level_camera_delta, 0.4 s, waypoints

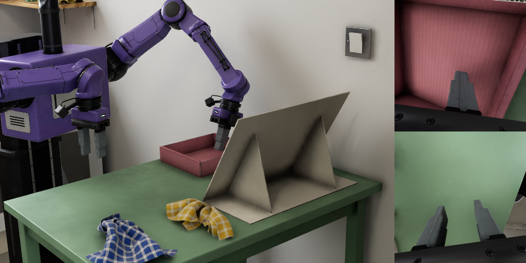R -299 543 1667, 1 100 1, -82 0 57, 45. L 53 646 1995, -27 94 -20, 76 34 55, 0. Base. Camera 685, -1 28 96, 100 3 0

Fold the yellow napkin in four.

R500500500500500500501 L496467470500518495515 B500500500
